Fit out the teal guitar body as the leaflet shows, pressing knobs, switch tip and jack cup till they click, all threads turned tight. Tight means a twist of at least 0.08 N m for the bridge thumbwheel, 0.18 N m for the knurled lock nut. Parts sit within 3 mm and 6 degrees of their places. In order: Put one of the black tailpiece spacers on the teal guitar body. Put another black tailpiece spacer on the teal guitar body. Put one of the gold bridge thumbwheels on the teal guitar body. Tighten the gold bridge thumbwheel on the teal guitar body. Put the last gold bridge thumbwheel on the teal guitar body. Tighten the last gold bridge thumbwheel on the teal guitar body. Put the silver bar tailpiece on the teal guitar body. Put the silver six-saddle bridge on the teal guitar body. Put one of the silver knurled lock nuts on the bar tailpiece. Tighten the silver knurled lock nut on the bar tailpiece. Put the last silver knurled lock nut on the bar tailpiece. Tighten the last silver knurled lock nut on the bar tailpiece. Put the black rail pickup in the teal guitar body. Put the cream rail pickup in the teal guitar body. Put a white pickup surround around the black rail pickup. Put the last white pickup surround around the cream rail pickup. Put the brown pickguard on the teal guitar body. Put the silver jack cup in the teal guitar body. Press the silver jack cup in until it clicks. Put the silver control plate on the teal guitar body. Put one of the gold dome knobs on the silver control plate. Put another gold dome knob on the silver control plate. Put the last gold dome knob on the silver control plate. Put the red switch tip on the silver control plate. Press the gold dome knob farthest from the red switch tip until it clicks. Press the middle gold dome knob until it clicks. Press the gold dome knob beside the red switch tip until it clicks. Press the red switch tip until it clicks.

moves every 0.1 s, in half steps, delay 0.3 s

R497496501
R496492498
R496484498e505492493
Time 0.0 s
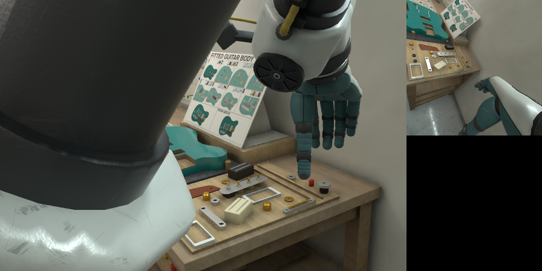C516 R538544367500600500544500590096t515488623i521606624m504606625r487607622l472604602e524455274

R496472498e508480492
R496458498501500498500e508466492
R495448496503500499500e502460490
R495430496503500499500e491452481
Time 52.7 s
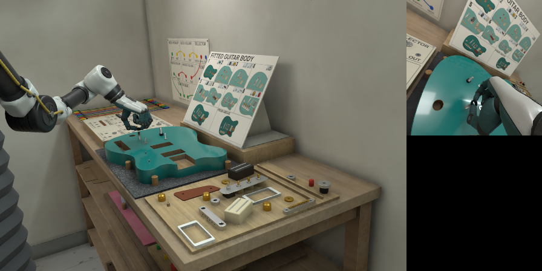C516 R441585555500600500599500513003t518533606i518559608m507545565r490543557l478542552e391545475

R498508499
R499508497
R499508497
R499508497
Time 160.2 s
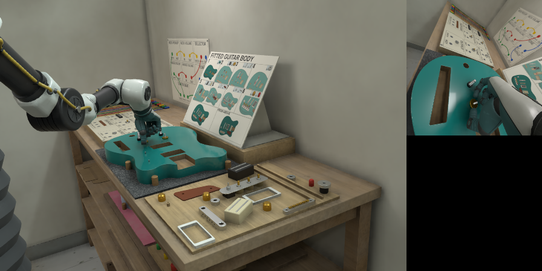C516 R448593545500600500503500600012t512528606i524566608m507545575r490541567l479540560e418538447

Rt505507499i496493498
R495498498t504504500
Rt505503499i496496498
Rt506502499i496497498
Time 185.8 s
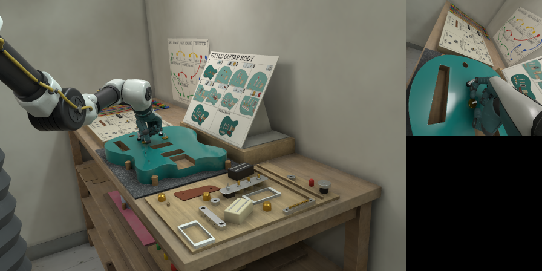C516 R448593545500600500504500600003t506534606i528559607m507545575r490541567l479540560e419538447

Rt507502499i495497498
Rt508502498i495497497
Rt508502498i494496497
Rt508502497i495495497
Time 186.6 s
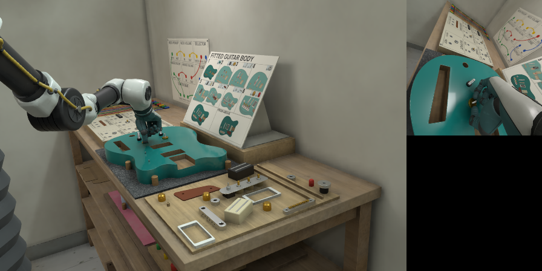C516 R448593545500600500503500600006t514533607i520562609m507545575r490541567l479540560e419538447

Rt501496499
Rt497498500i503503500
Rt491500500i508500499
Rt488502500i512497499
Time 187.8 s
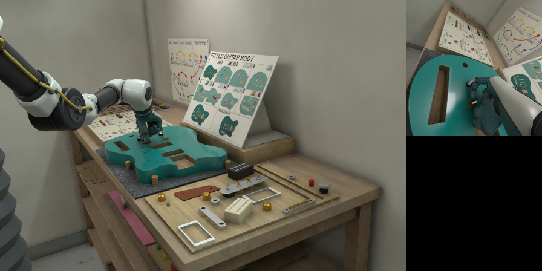C516 R449593545500600500504500600002t507535606i528559608m507545575r490541567l479540560e419538447

Rt508502499i495497498
Rt509502498i495497497
Rt509502497i495496497
Rt508503497i496495497
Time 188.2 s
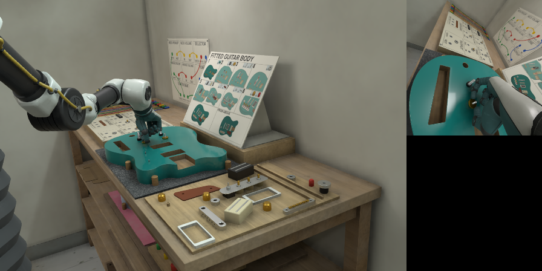C516 R448593545500600500504500600003t508534606i526560608m507545575r490541567l479540560e419538447

Rt506503497
Rt503498499i498499500
Rt503497499i499502500
Rt503496499i499504500
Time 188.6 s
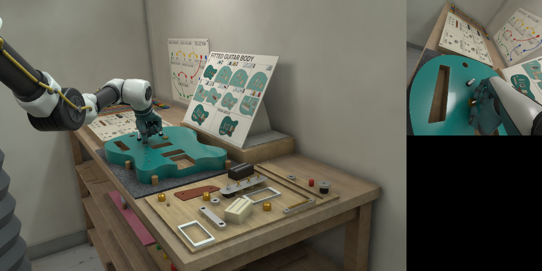C516 R449593545500600500503500600006t515532607i519563608m507545575r490541567l479540560e419538447

Rt500497500i501504500
Rt494499500i506502500
Rt488501500i510498500
Rt487503500i511496500
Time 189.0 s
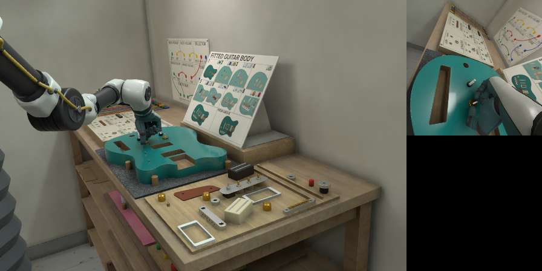C516 R448593545500600500503500600010t518529606i518564608m507545575r490541567l479540560e418538447

Rt492504500i507495500
Rt499506500i501494499
Rt504507499i497492498
Rt505507499i496492498
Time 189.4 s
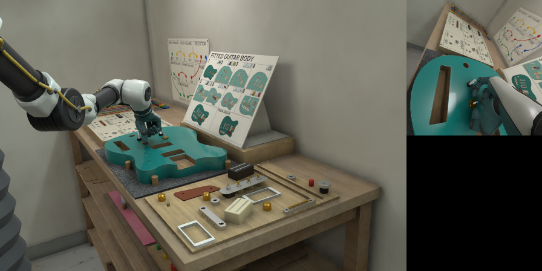C516 R448593545500600500503500600010t508529606i527564608m507545575r490541567l479540560e418538447

Rt504504499i496495499
Rt504503499i496496498
Rt506502499i496497498
Rt507501498i495497497
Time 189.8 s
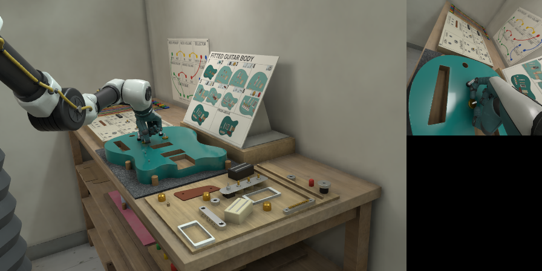C516 R448593545500600500504500600002t507535606i528559608m507545575r490541567l479540560e419538447

Rt509501498
Rt510501498i495497498
Rt510501498i495496498
Rt510502498
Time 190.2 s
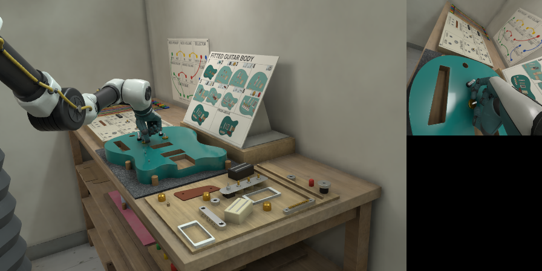C516 R448593545500600500503500600002t507535606i525560608m507545575r490541567l479540560e419538447

Rt509502498
Rt507500499i500498499
Rt507496500i500502500
Rt506494500i499506500
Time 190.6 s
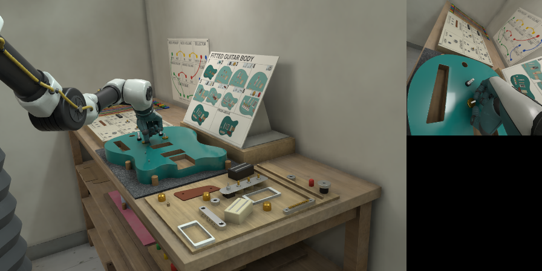C516 R449593545500600500503500600004t512534606i518561608m507545575r490541567l479540560e419538447

hold
hold
Rt499499500i500501500
hold
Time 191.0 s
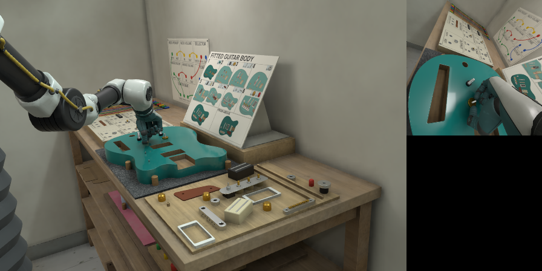C516 R448593545500600500503500600008t518530606i518563608m507545575r490541567l479540560e418538447

Rt501500500
Rt500499501
Rt499498501i500501500m499499499r500499499l500499499
hold
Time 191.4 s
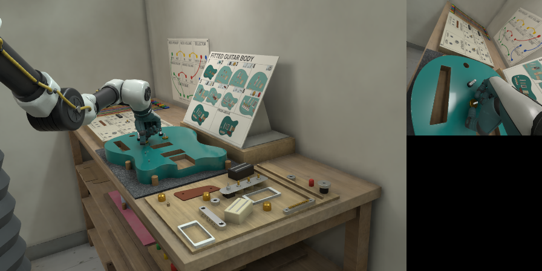C516 R448593545500600500503500600013t518528606i517567608m507545575r490541567l479540560e418538447

R496498498
R496500498
R496500498
hold
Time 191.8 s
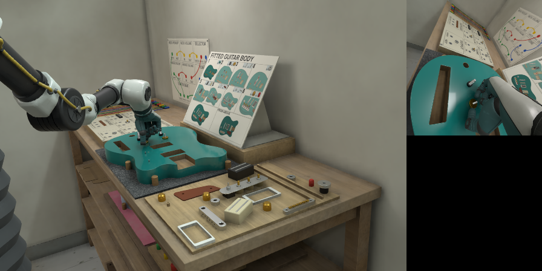C516 R448593545500600500503500600015t517526607i517568608m506544574r490540567l479539560e418538447

hold
Rt500505500i500495500
hold
Ri500494500
Rt500502500i501494500
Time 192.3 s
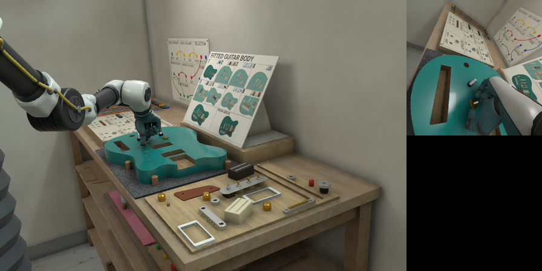C516 R448594545500600500503500600014t517527607i517567608m506544574r490540566l479539559e418538447

Rt500497499i501494499
Rt500501498i501496497m500500499r500500499
Rt501508496i502492495m500500497r500500497l500500498
Rt501513495i502487492
R497496497500502500500m500500497r500500497l501500497
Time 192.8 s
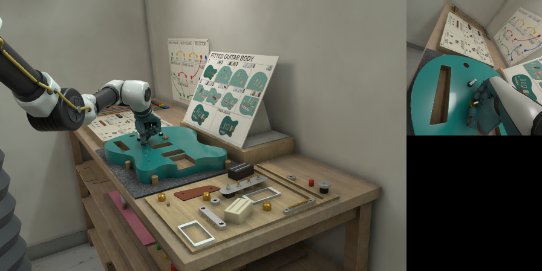C516 R448594545500600500503500600009t517529607i518562609m506543574r490540566l479539559e418538447

R499496497500512500500t502513494i503485492m501500497r500500497
R499496497500524500500m500500497l501501498
R499498497501524498500i503484491m500500497r500500497l500500498
R496498498501516498500
